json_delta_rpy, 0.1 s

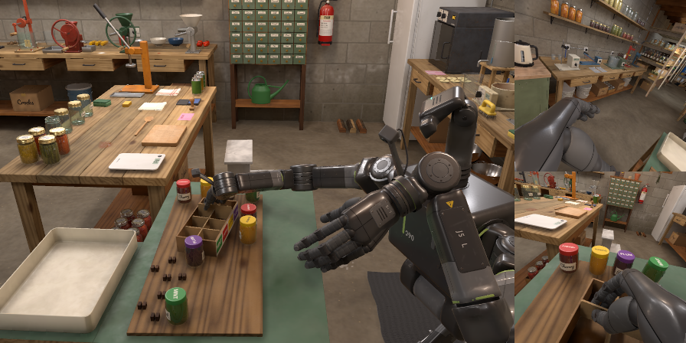R 506 -605 79, 36 -31 -88, -51 -86 9, 0, tips 14 40 124, 23 54 125, 5 52 126, -10 43 56, -22 42 51. L 483 171 446, 57 -57 -59, -73 -68 -5, 96, tips 15 12 123, 21 -106 124, 4 -106 125, -13 -107 122, -28 -104 102. Base. Camera 789 739 871, -30 -85 -43, -94 33 0

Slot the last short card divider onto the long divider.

{"right": {"position": {"x": 0.1, "y": -0.2, "z": -5.1}}}
